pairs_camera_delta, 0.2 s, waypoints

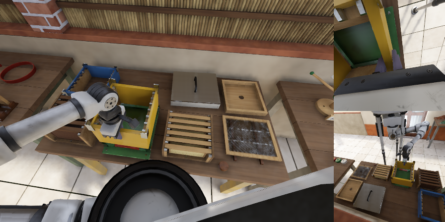R -187 92 595, -4 59 81, -14 80 -59, 16. Base. Head -15 54. Camera 708, 0 -58 -81

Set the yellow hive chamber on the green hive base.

position x=+1 y=-1 z=+0 rotation rx=+2.0 ry=-0.1 rz=-0.9 grip=-16 | base forward=+0 left=+0 turn_left=+0.0
